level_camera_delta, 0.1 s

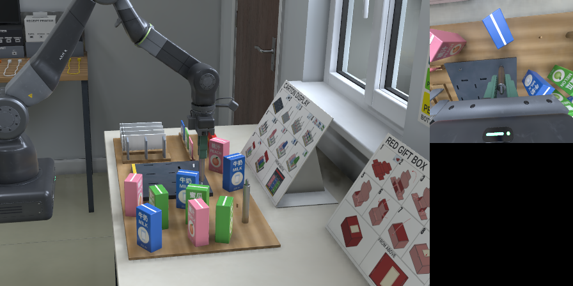R -22 646 1640, 0 100 0, 20 0 -98, 17. Base. Camera 1575, 1 35 94, 100 -2 0

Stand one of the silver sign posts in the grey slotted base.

R500504499500500500492 B500500500
